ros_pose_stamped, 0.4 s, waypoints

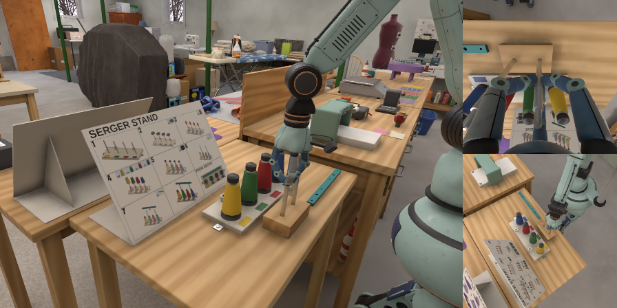R 319 201 150, 0 1 -100, 44 90 1, 6, tips 0 -13 144, 9 5 143, -9 5 143. Camera 38 811 505, 55 -73 -41, -78 -62 5
pose: {position: {x: 0.3187, y: 0.2006, z: 0.1496}, orientation: {x: -0.228, y: -0.974, z: -0.005, w: 0.002}}
gripper: {position: 0.0065}
thumb: {thumb_x: 0.0000, thumb_y: -0.0133, thumb_z: 0.1440}
index: {index_x: 0.0088, index_y: 0.0051, index_z: 0.1430}
middle: {middle_x: -0.0088, middle_y: 0.0053, middle_z: 0.1430}

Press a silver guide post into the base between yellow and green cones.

pose: {position: {x: 0.3187, y: 0.2003, z: 0.1580}, orientation: {x: -0.228, y: -0.974, z: -0.006, w: 0.001}}
gripper: {position: 0.0000}
thumb: {thumb_x: 0.0000, thumb_y: 0.0019, thumb_z: 0.1359}
index: {index_x: -0.0094, index_y: -0.0059, index_z: 0.1309}
middle: {middle_x: 0.0094, middle_y: -0.0057, middle_z: 0.1308}
